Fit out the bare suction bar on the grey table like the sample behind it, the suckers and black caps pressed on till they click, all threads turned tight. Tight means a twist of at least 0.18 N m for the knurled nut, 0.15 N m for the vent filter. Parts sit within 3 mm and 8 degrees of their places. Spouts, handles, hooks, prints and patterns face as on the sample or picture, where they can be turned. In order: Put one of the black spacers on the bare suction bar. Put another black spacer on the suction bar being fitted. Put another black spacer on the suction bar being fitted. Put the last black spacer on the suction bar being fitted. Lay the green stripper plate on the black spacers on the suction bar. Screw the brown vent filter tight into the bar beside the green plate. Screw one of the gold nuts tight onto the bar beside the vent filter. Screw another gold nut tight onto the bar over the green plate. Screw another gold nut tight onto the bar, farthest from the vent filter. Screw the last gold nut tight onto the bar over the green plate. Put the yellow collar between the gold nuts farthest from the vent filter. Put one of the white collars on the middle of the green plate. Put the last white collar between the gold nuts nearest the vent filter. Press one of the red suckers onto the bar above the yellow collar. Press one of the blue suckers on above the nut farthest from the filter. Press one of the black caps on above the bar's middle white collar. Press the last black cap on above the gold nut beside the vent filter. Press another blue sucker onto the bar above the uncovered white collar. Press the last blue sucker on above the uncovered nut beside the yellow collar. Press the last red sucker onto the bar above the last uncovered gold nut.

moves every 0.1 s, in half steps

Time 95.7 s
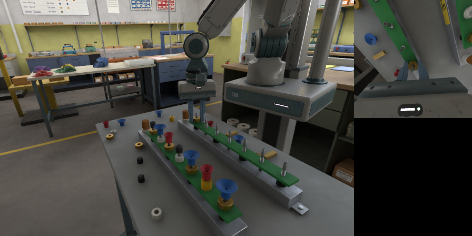C524 R512568400501600499400501500025e572446399

R498502508504596502500
R498502508504548502500
R498502508502514501500
hold
R499500502500500500500
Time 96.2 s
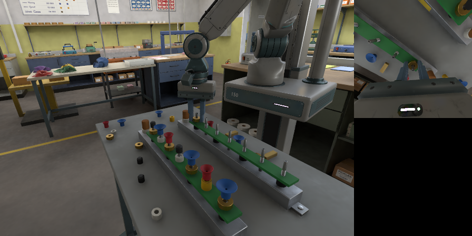C524 R512568400500600499405501533025e575449395

hold
hold
R499500502
hold
R500500500500500500500
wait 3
R500500500500500500510
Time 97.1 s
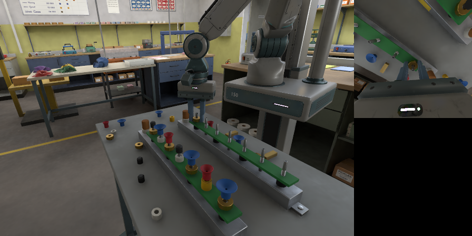C524 R512568400500600499406501533025e575449394

R500500500500500500509
hold
hold
R499500502502484501500
R499500506502438501500
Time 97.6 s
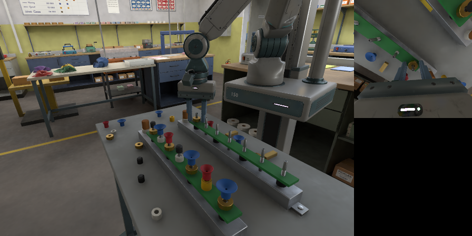C524 R512568400500600500403500525034e575449395

R499500506501396498500
R499500506501376498500
R499500502501374498500
R501500498500374500500e472478537
R499500497498374499500
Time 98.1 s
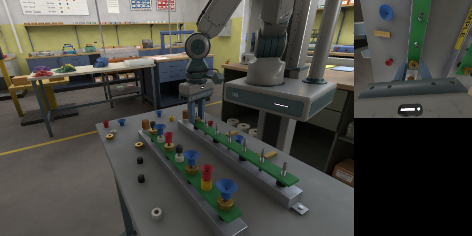C524 R511568401500600500432500427034e568442404

R500500500501372498500
R500498500501372498500
R500498500501374498500
R500500500498374499500
R500500500498374499500e474490534
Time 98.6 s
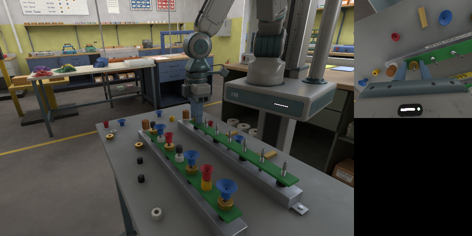C524 R511568401500600500536500407034e560438415

R501500498500374500500
R501500498501374498500
R501500498501374498500
R498500499500374500500
R500500500500374500500
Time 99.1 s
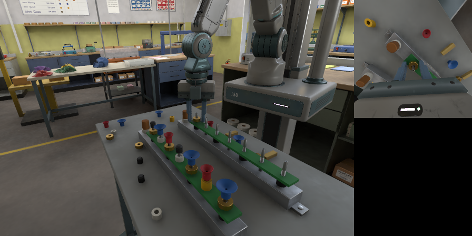C524 R511568401500600500600500491034e553436423

R500500500500374500500
R500500500498374499500
R501500498498374499500
R500498500500374500500e478500529
R500498500500374500500
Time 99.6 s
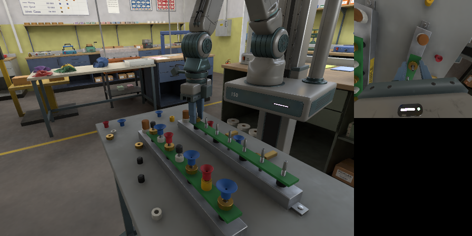C524 R511568401500600500562500579034e547436432

R501500498500388500500
R500500500500434500500
R500500500500492500487
R502500501500558500500
R502502501500604500500
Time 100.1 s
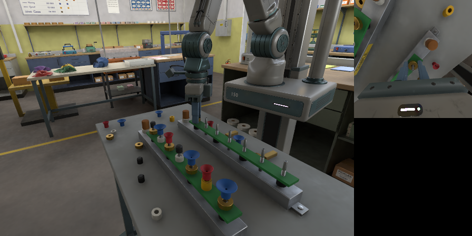C524 R511568401500600500540500592025e545436434

R502502501500624500500
R501502503500626500500
R501502503500628500500e530500464
R499502502500628500500
R499502502500628500500
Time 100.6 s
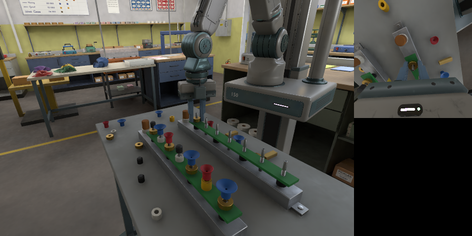C524 R511568401500600500599500517025e551436426

R499502502502628501500
R499502502502628501500
R498502504502626501500
R498502504500626500500
R498502504500628500500
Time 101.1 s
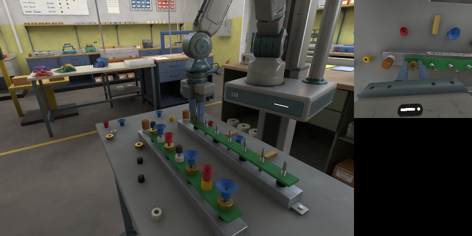C524 R512568401500600500559500419025e558437418

R498502504502628501500e532514456
R497502505502628501500
R499502506502628501500
R499502506502628501500
R498502508502626501500
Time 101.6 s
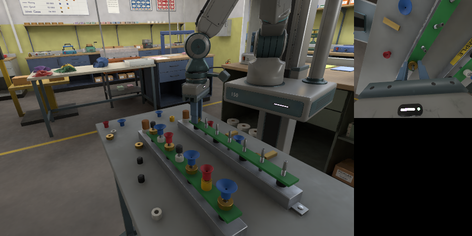C524 R512568400501600499453500412025e565440408

R498502508502626501500
R498502508504628502500e536530451
R498502508504628502500e538534448
R498502508504628502500e535536450
R498502508502612501500e527532460
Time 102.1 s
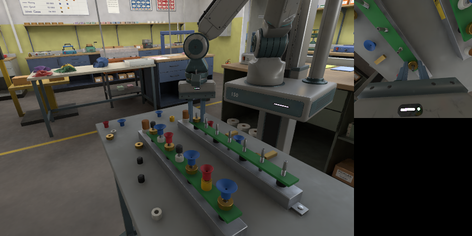C524 R512568400501600499401501514025e573447397

R498502508502568501500
hold
R498502508502504501500
hold
R499500502500500500500
hold
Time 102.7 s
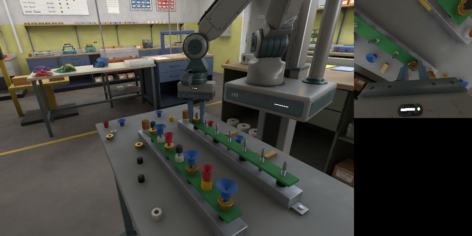C524 R512568400501600499406501533025e575450394

hold
R499500502
R500500500500500500500
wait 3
R500500500500500500510
R500500500500500500508
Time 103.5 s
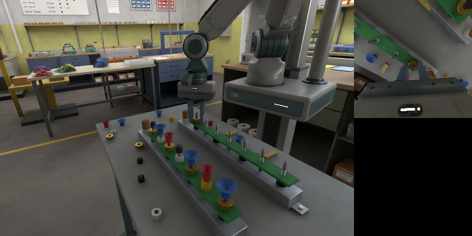C524 R512568400501600499406501534034e575450394

hold
hold
R499500502500496500500
R500500504502462501500
R499502506502420501500
R499500506502394501500
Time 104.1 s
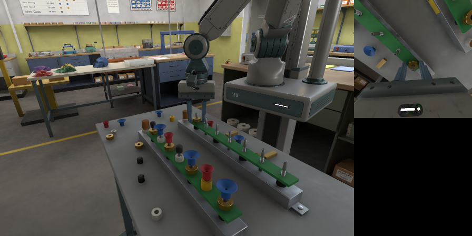C524 R512569400500600500401500517033e574448397

R498500504501386498500
R500500500501386498500
R501500498499386497500e474480534
R500498500498386499500
R500498500500386500500
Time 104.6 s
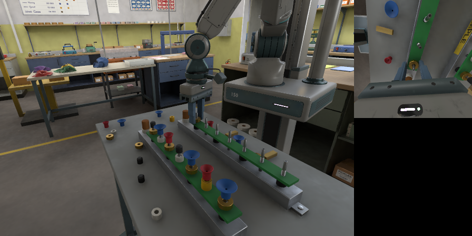C524 R512569401500600500432500427033e566442406

R500500500500386500500
R500500500501386498500
R498500499501386498500
R498500499501386498500
R501500498500386500500e478490529
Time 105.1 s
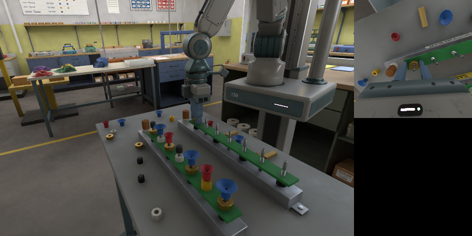C524 R511569401500600501525500403033e559438415

R501500498498386499500
R502500501498386499500
R500500500500386500500
R500498500500386500500
R501500498500388500500
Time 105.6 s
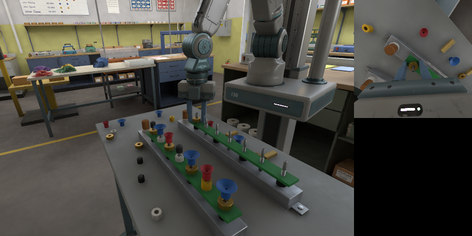C524 R512569401500600500598500479033e553436423

R498500499500388500500e481498524
R500500500500390500500
R501498498500422500500
R500500500500470500487
R500500500500532500500
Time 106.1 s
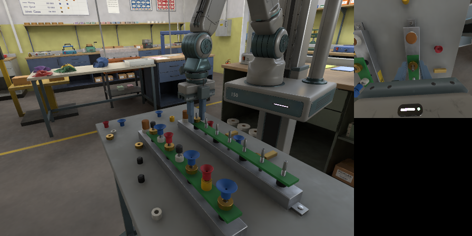C524 R511568401500600500586500550033e549436428

R500500500500586500500
R500500500500616500500
R500500500500624500500
R499500502500622500500
R499500502500622500500
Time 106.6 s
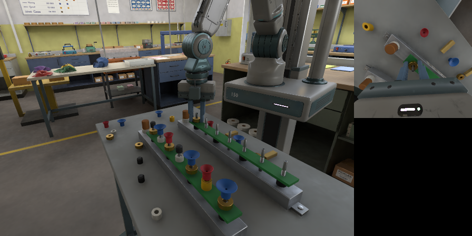C524 R512569401500600500593500462024e554436422

R499500502500622500500
R499500502500622500500e530510459
R498500504500622500500
R497500505502624501500
R497500505502624501500
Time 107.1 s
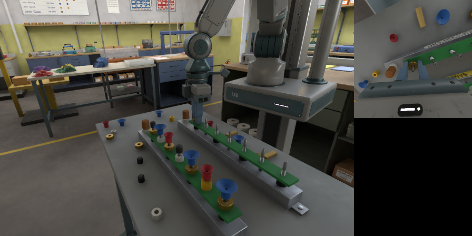C524 R512569400500600500522500402024e561439412

R497500505502620501500
R496500507502584501500
R496500507502538501500
hold
hold
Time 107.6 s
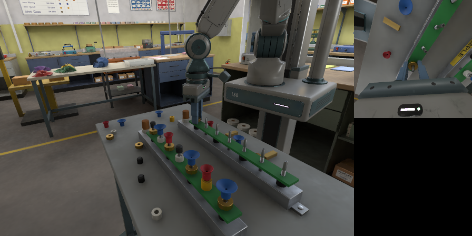C524 R512569400501600499454500411024e565441407

R496500507502510501500
R496500507502518501500
R496500507502514501500
R496500507502506501500
hold
